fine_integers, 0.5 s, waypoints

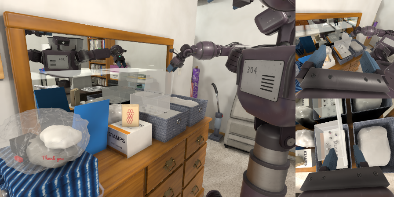R 332 -655 429, 48 -43 -76, -67 -74 -1, 46. L 307 0 710, 21 -97 -12, -97 -20 -11, 94. Camera 610 611 518, -8 -97 -24, -100 8 2
33173,-65513,42949,25619,-9860,9385,4635,30683,-39,71008,14123,-12730,13789,9400

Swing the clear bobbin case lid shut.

33556,-65928,41558,25606,-9870,9379,4635,30671,-41,71021,14123,-12731,13793,9400
